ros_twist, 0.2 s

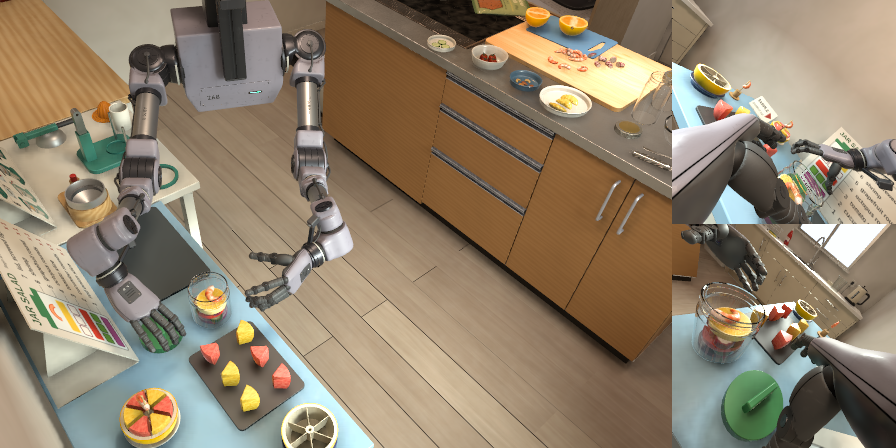R 725 -309 68, 0 0 -100, 77 64 0, 96, tips 15 -38 107, 29 132 104, 5 133 105, -19 133 102, -45 125 81. L 692 -72 122, -24 -97 -11, -97 24 0, 96, tips 15 12 123, 26 -105 124, 5 -106 125, -16 -106 122, -40 -102 103. Base. Camera 1541 -168 1144, -67 23 -71, 28 96 4

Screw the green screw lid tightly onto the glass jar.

right_twist: {linear: {x: -0.008, y: 0.016, z: -0.026}, angular: {x: 0.00, y: 0.00, z: 0.00}}
right_gripper: {position: 0.096}
right_thumb: {thumb_x: -0.003, thumb_y: 0.008, thumb_z: 0.005}
right_index: {index_x: -0.002, index_y: -0.009, index_z: 0.009}
right_middle: {middle_x: 0.000, middle_y: -0.013, middle_z: 0.013}
right_ring: {ring_x: 0.000, ring_y: -0.011, ring_z: 0.013}
right_little: {little_x: 0.002, little_y: -0.008, little_z: 0.011}
left_twist: {linear: {x: 0.000, y: -0.074, z: -0.012}, angular: {x: -0.01, y: 0.00, z: 0.02}}
left_gripper: {position: 0.096}
left_thumb: {thumb_x: 0.000, thumb_y: 0.000, thumb_z: 0.000}
left_index: {index_x: 0.000, index_y: 0.000, index_z: 0.000}
left_middle: {middle_x: 0.000, middle_y: 0.000, middle_z: 0.000}
left_ring: {ring_x: 0.000, ring_y: 0.000, ring_z: 0.000}
left_little: {little_x: 0.000, little_y: 0.000, little_z: 0.000}
cmd_vel: {linear: {x: 0.000, y: 0.000}, angular: {z: 0.00}}
